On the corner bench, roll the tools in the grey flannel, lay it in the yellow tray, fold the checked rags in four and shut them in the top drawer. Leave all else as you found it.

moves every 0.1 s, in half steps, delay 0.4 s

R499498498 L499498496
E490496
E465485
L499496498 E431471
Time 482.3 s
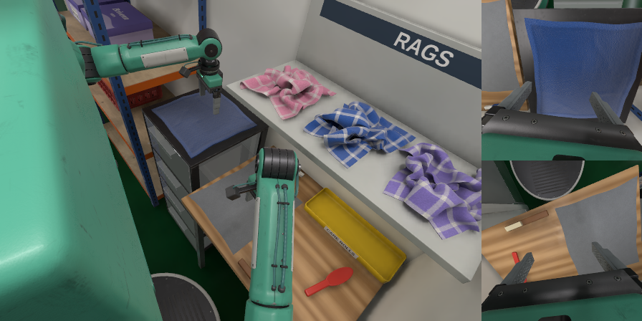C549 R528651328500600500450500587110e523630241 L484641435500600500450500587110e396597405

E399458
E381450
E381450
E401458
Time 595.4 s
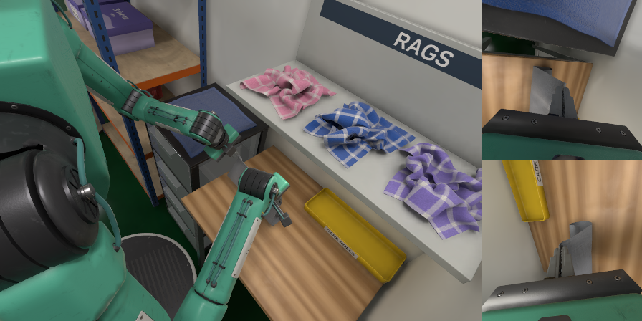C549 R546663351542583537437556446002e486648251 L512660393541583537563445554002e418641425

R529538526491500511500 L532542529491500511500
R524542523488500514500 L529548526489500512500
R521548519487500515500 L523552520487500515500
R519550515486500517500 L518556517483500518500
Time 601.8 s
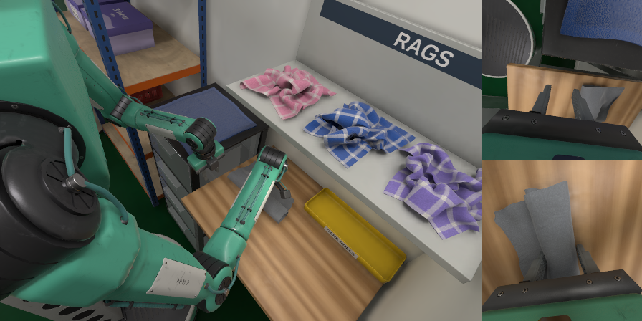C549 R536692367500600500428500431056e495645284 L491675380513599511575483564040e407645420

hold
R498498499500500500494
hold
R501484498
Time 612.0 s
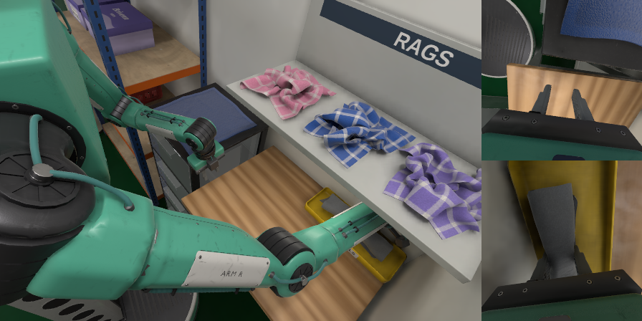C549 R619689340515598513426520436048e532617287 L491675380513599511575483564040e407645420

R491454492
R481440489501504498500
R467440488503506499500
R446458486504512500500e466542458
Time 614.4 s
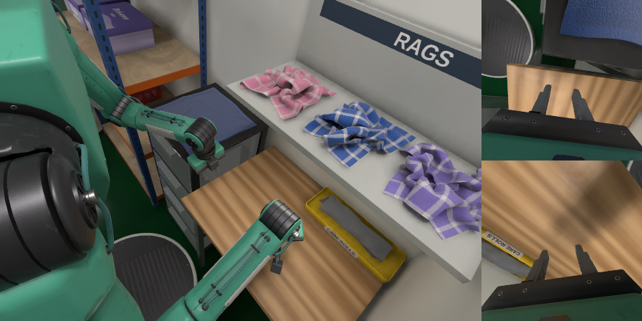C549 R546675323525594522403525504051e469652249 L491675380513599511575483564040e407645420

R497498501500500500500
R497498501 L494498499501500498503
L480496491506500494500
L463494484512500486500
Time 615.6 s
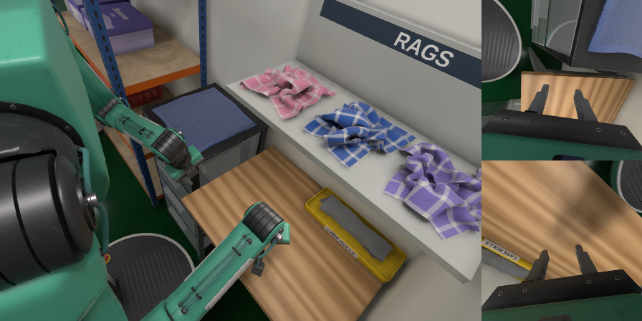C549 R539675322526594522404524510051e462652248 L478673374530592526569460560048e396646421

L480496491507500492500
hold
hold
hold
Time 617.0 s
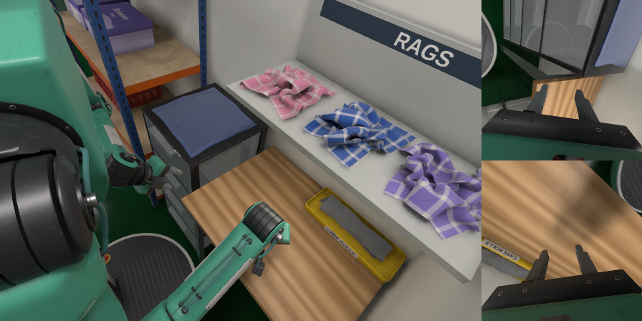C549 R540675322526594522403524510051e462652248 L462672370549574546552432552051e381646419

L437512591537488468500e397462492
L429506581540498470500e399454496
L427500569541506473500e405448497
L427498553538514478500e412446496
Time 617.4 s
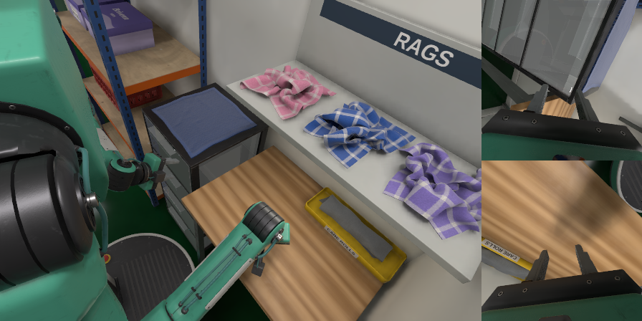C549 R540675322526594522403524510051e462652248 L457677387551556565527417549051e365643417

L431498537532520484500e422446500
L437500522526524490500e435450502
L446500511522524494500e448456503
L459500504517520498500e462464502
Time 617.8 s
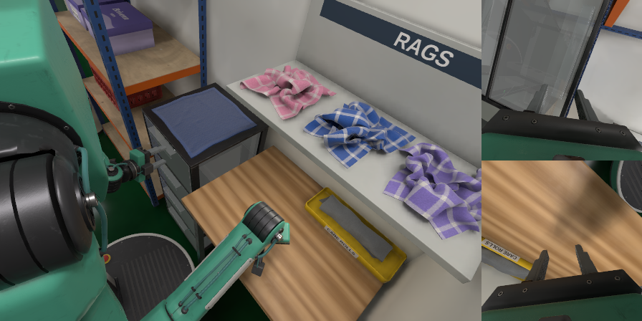C549 R540675322526594522404524510051e462652248 L444678404558524578506403525051e344634416

L472500500512514500500e476476502
L484500500505508498500e488488500
L494500499
hold
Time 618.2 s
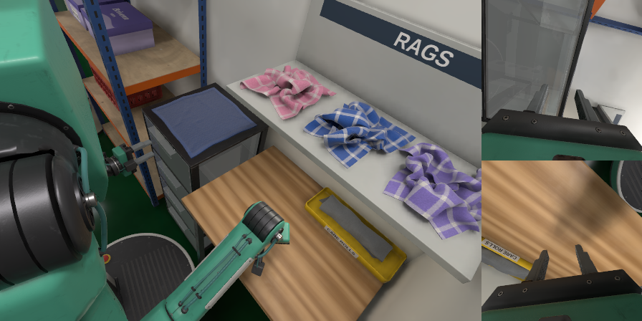C549 R539675322526594522404524510051e462652248 L431678410571504570500400505051e330624416

hold
hold
L507500504
L514502512
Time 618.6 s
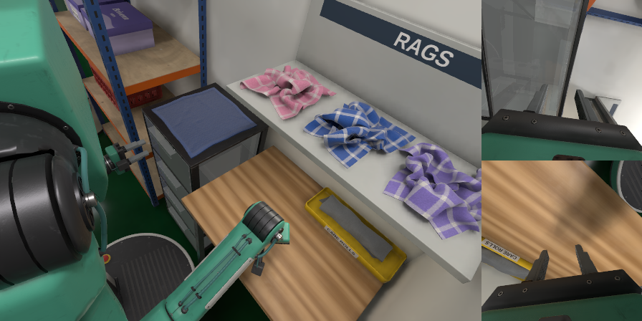C549 R539675322526594522404524510051e462652248 L427679410576500565500400500051e327620417

L521504519
L527506522
L528506523
L530504524
L529502526
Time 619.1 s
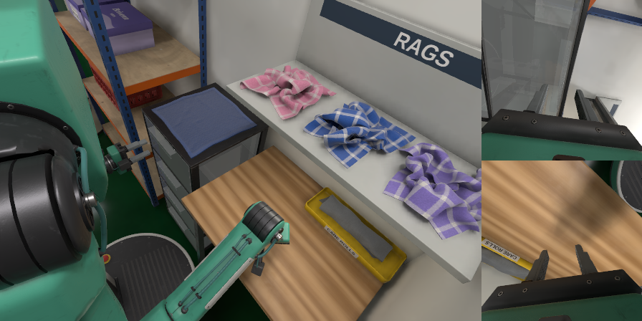C549 R539675322526594522404524510051e462652248 L428679411576500565500400500051e328621417

L527500525
L521498519
L514498512
L507500504
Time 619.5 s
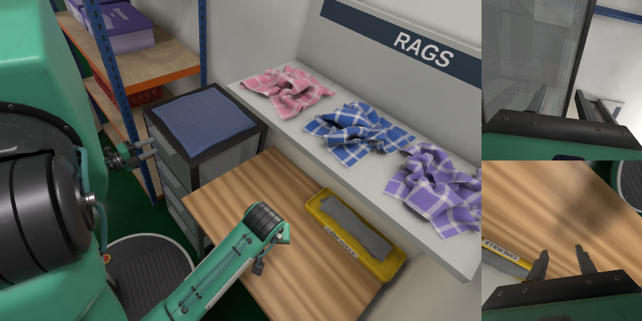C549 R539675322526594522404524510051e462652248 L434680416576500565500400500051e330623418

hold
L499498497
L498498499500500500460
L498498499500500500460
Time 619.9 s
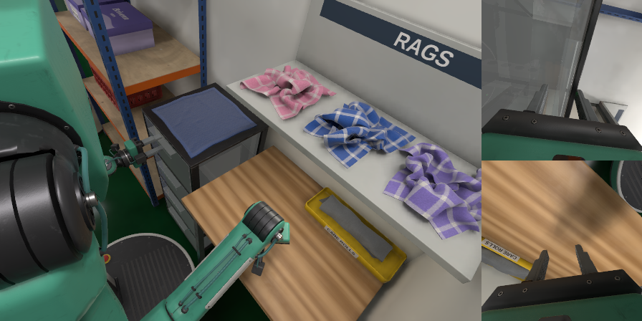C549 R540675322526594522404524510051e462652248 L439680421576500566500400500051e333624420

L498498499502500501460
hold
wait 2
L499498497500500500470
hold
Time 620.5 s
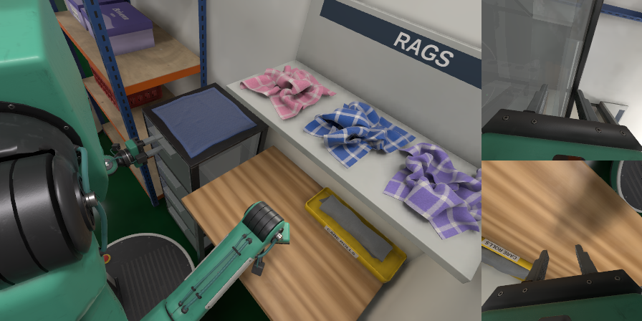C549 R540675322526594522404524510051e462652248 L440681421576500565500400500051e333624420

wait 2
L492500491
L480500482
L470500472
L461500467
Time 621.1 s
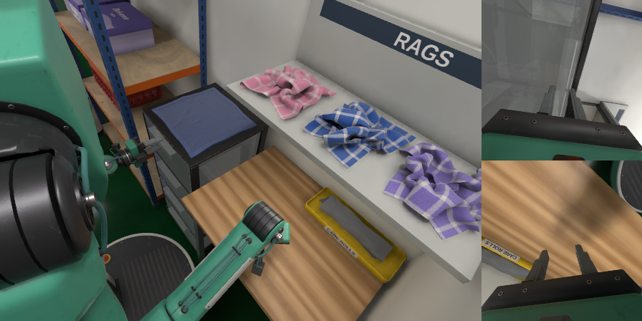C549 R539675322526594522404524510051e462652248 L440680421576500566500400500024e333624420

L461500464
L461500464
L462500465
L464500466
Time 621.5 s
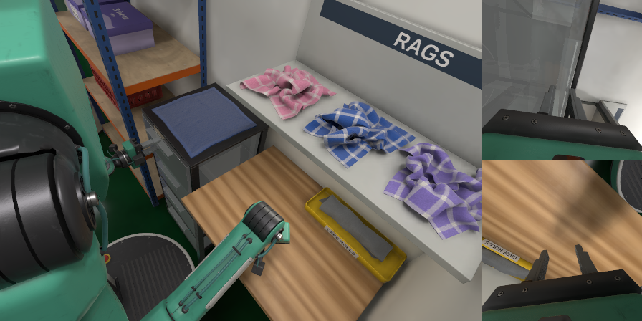C549 R540675322526594522403524510051e462652248 L438680419576500566500400500024e331624419

L470500472
L478500478
L487500486
hold
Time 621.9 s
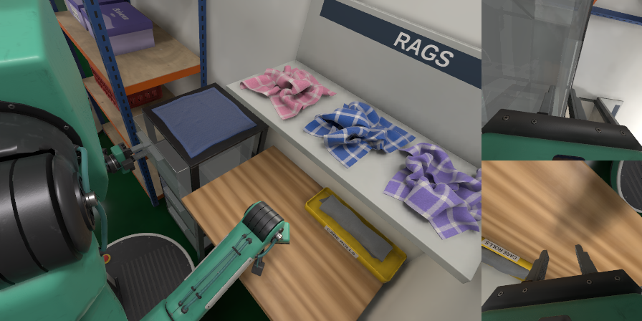C549 R539675322526594522404524510051e462652248 L429680412576499565500400499024e328622416

hold
hold
L487500486
L474500476
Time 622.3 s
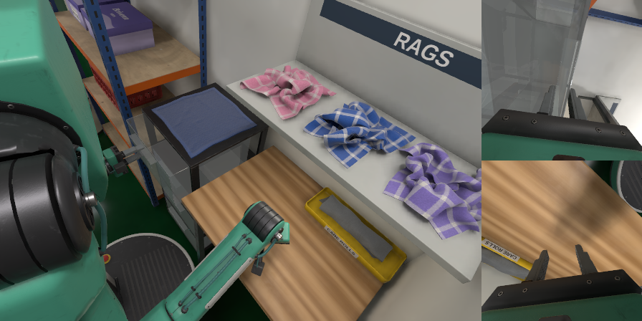C549 R539675322526594522404524510051e462652248 L425680409576499565500400499024e326621415

L462500465
L458498460
L453498457
L454498456
L454498456
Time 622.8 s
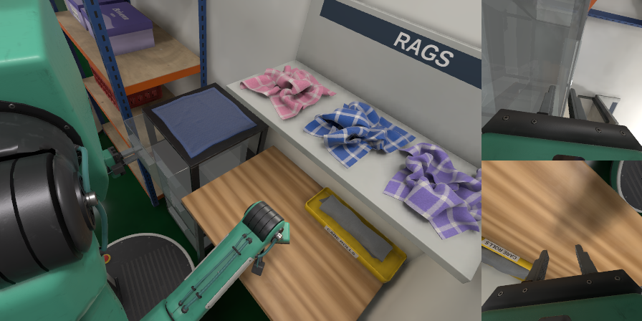C549 R540675322526594522404524510051e462652248 L422680406576499565500400499024e325620414

L454498456
L454498456
L456498457
L456498457
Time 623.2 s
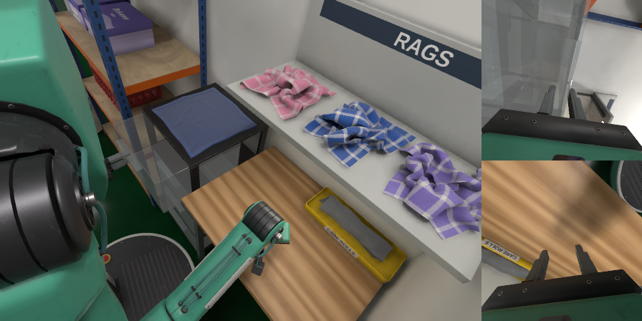C549 R539675322526594522404524510051e462652248 L413680399576499565500400499024e322619410

L457498458
L465498464
L476498473
L488498484
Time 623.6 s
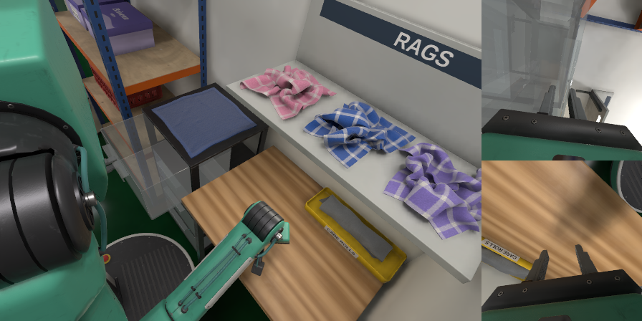C549 R539675322526594522404524510051e462652248 L404680391576499565500400499024e319617406

L496498491
hold
hold
L500498496497500501528
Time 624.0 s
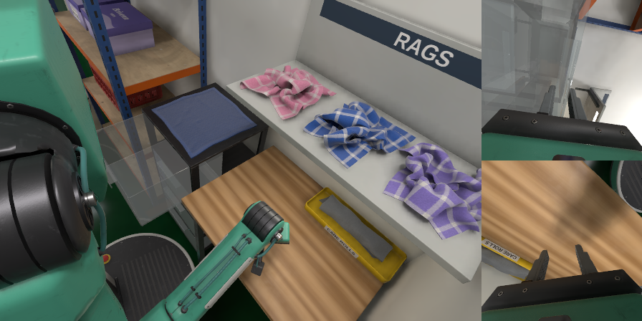C549 R539675322526594522404524510051e462652248 L396681384576499565500400499024e317616402

hold
hold
hold
L500500500
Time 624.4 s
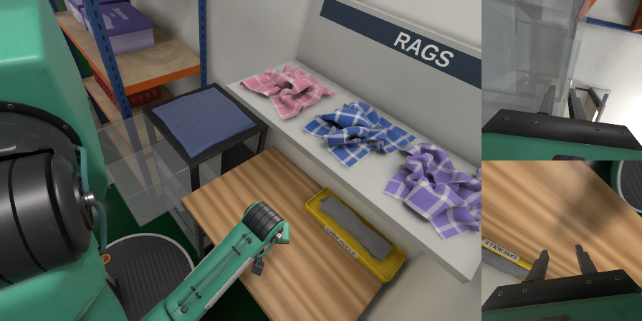C549 R539675322526594522404524510051e462652248 L396681384576499565500400499024e316616402

hold
hold
hold
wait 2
L500500500
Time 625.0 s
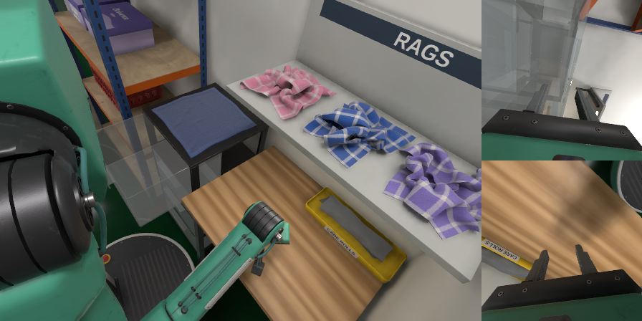C549 R539675322526594522404524510051e462652248 L396680383576500565500400500052e316616402

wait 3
B496500498
B485499491
B470497482
L494498494 B456496474
B446495468
B442495466
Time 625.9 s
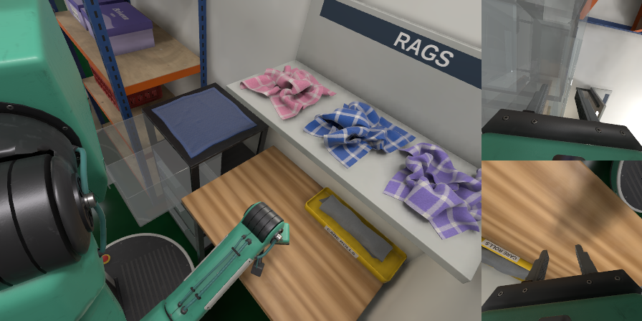C549 R539675321526594522404524510051e462652248 L396681383576501565500400501052e316616402

B445496468
B454497473
B467497480
B483498489
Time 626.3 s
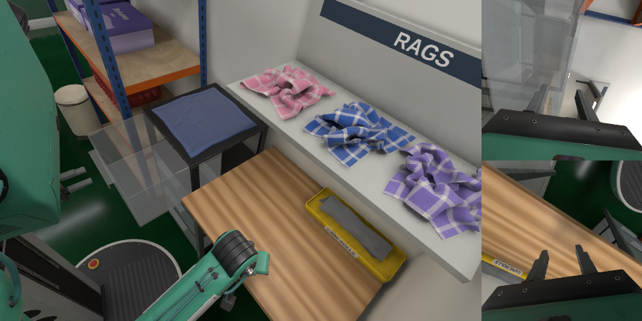C549 R522675299528594520405524518051e443652235 L385681373581500559500400500052e308616398

hold
hold
hold
hold
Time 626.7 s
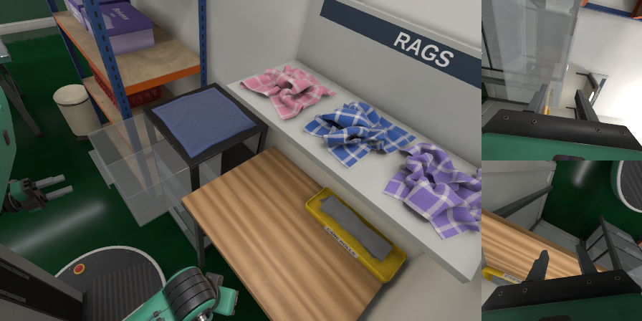C549 R506674282530594518406525525051e420652222 L374681365585500553500400500052e299616396

hold
hold
hold
hold
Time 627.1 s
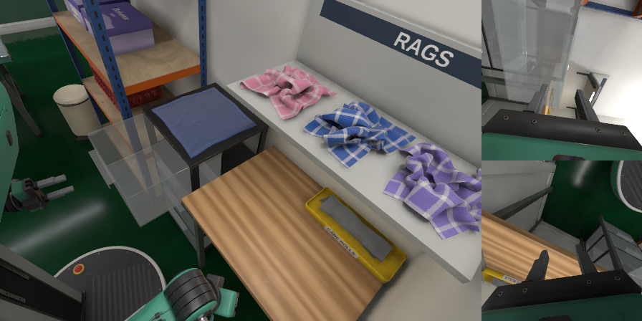C549 R507675282529594518406524525051e419652221 L375681365585500553500400500052e299616396

E502499
E508492
E514487
E513487
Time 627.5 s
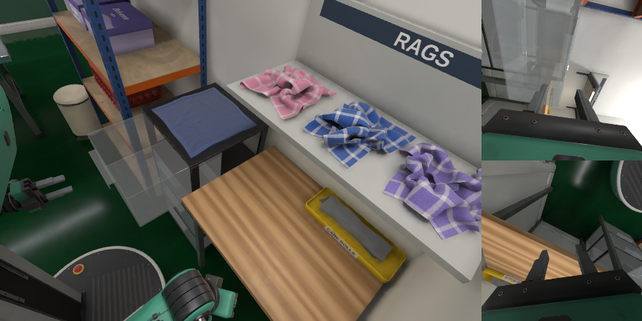C549 R506675282529594518406524525051e419652221 L374681365585500553500400500052e299616395

hold
hold
hold
hold
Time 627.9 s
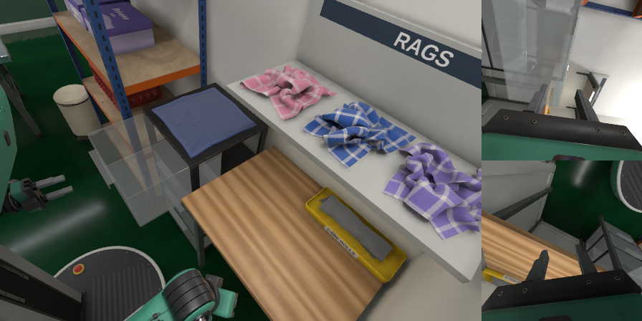C549 R506675282529594518406524525051e419652221 L375681365585500553500400500052e299616395

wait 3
R500490500e500492500 L500490500e500492500
R500474500e500476500 L500474500e500476500
R500458500e500462500 L498458499e500460500
R498448499e502456501 L498448499e499452502
R498446499e503456499 L499446497e498452504
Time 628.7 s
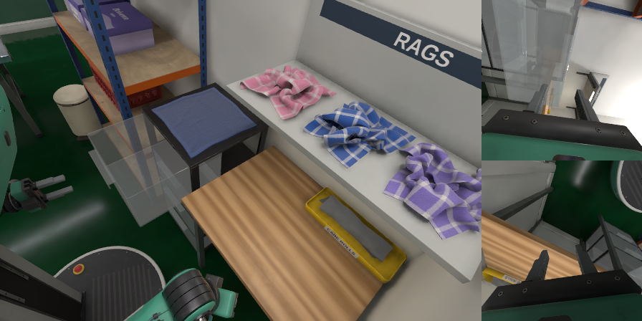C549 R506675282529594518406524525051e419652221 L375681365585500553500400500052e299616395

R501450498e503456499 L501452498e499454502
R501456498e500456500 L500456500e500456500
R500466500e496456500 L500466500e502460496
R498482499e494468499 L498480499e502476495
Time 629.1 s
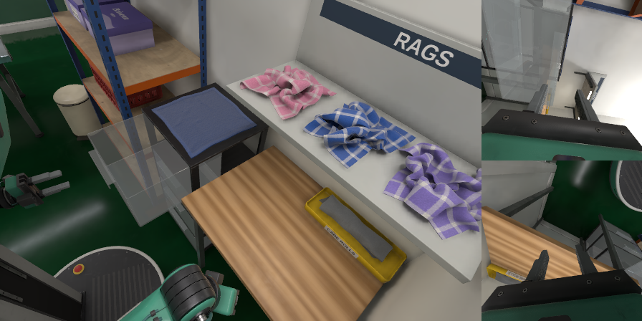C549 R506667282529594518406524525051e419646221 L374673365585500553500400500052e298609396

hold
hold
hold
hold
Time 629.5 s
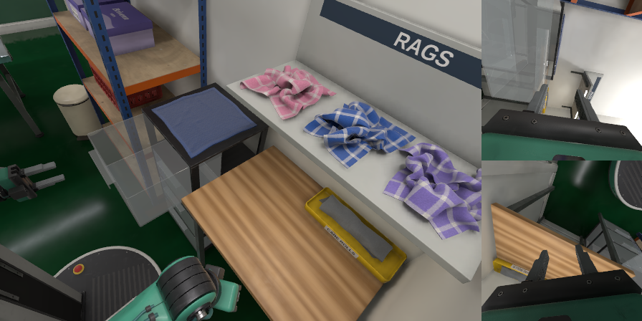C549 R507658282529594518406524525051e419636221 L375664365585500553500400500052e298599396

R502490505502500501500 L522492505498500499500
R503480512504502500497 L545482513497500501496
R507470518508504501500 L566474520496498500500
R508466521510504502500 L576470525494498499496
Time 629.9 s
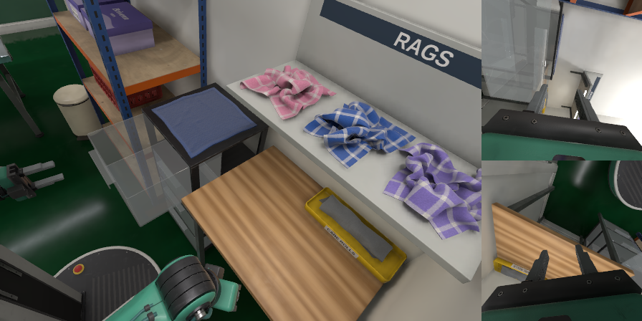C549 R506657282529594518406524525051e419635221 L374663365585500553500400500052e299598395

R510462522511504500500 L585466526494498499500
R509462524511504500500 L585466526495498502500
R507462525511504500500 L585466526496498500500
R507462523508504501497 L585466526494498499496
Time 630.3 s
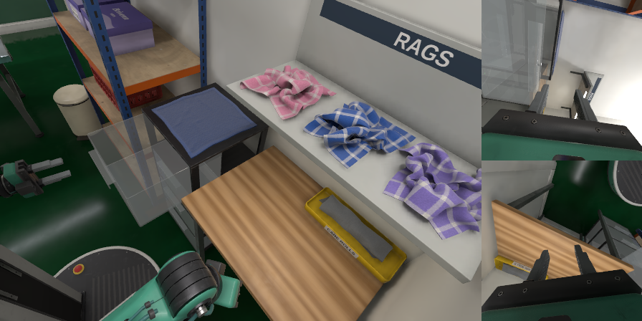C549 R507654284529593521406523527048e420635223 L382660367585502553500400502048e300598398

R507462523508502501500 L585466524494498499500
R509462524511502500500 L584466523494498499497
R509464524511504500500 L583466525494498499500
R508462521511504500500e516502533 L583466525493500501500
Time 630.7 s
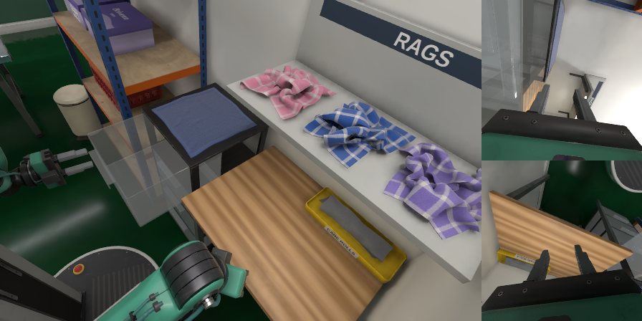C549 R509646289529592527407520531048e424636228 L400653373583504555501400507045e304600402

R508462521510504502500e517500536 L583466525495500502500e537526510
R507462523510504502497 L582464523496498500496e541530505
R507462523511504500500 L579458519494498499500
R507462523511504500500 L574450511491498500500
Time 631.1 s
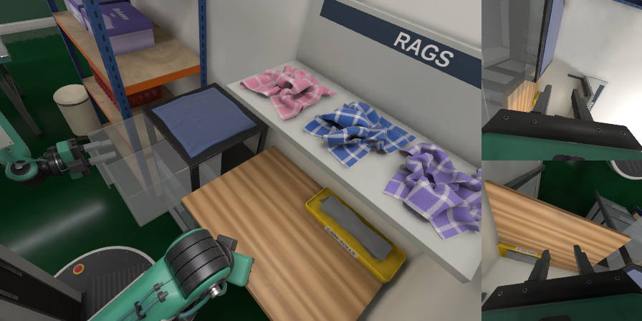C549 R511639294529590532408518535045e428636233 L418647379583507556500401511038e309605403

R506460520511504500500 L568440504491498500500
R506460520510504502500 L564434498491498500500
R508462521510504502500 L563432497491496500500
R509462524509504500496 L561430494491496500500e562542479
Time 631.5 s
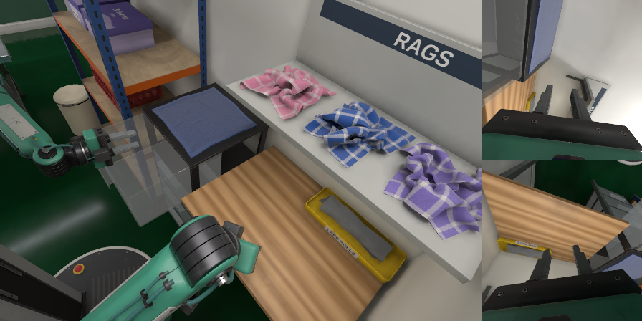C549 R513632299529588537408514538042e432636240 L434640383582509557501401515034e317611404

R507462523509504500500 L561428494491498500500e570544480
R507462523511502500496 L561428494491498500500e577544475
R508462521511502500500 L561430494491496500500e585544470
R508460521511504500500 L561428494492496499500e595540467
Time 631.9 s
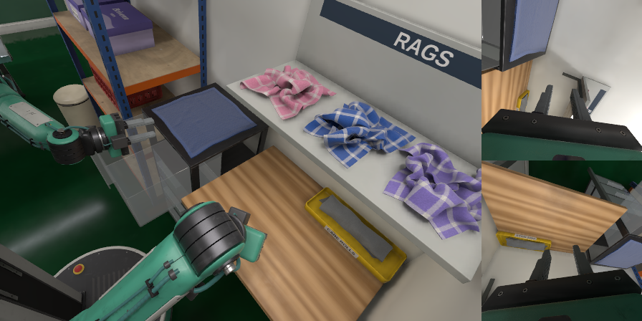C549 R515623304529585543410510542042e436635246 L450626384581514558501403522034e326618400

R506462522510504502500 L561428494491498500500e602536466
R506462522510504502500 L561428494491498500500e611532466
R507460523511504500500 L561428494489498500500e617524466
R508462521511504500497 L558432493491496500500e617516466
